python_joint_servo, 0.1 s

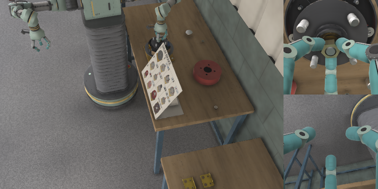R joints 131 75 -108 106 -127 139 29, 380 -449 272, 0 0 -100, -64 77 0, 50, tips 0 -33 147, 29 16 147, -29 17 147. L joints 119 72 -115 125 -115 106 -141, 369 363 150, 0 0 -100, -92 -39 0, 18, tips 0 17 146, 15 -9 146, -15 -8 146. Torso joints 335. Base. Camera 1843 -153 1518, -59 15 -80, 25 97 0
right.servo_j([2.292, 1.307, -1.882, 1.844, -2.216, 2.422, 0.498])
right.gripper.move(0.050)
right.move_thumb(0.000, -0.033, 0.147)
right.move_index(0.029, 0.016, 0.147)
right.move_middle(-0.029, 0.017, 0.147)
left.servo_j([2.078, 1.265, -2.005, 2.175, -2.012, 1.857, -2.461])
left.gripper.move(0.018)
left.move_thumb(0.000, 0.017, 0.146)
left.move_index(0.015, -0.009, 0.146)
left.move_middle(-0.015, -0.008, 0.146)
torso.move(0.335)
base.move(0.000, 0.000, 0.000)

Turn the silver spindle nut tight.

right.servo_j([2.291, 1.307, -1.882, 1.843, -2.216, 2.422, 0.498])
right.move_index(0.028, 0.017, 0.147)
right.move_middle(-0.028, 0.017, 0.147)
left.servo_j([2.093, 1.262, -2.022, 2.174, -2.006, 1.850, -2.782])
left.gripper.move(0.004)
left.move_thumb(0.000, -0.001, 0.137)
left.move_index(-0.005, 0.005, 0.132)
left.move_middle(0.007, 0.004, 0.133)
